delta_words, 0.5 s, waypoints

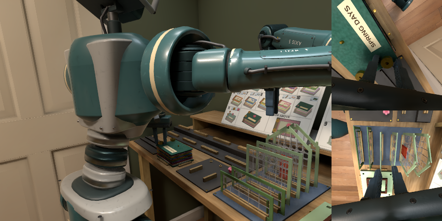R 302 150 615, 0 100 0, 70 0 71, 22. L -49 342 956, 0 100 0, -96 0 29, 32. Base. Camera 409, -2 20 98, 100 7 0

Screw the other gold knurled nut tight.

R right 0 L up 1 ccw 67 B500500500
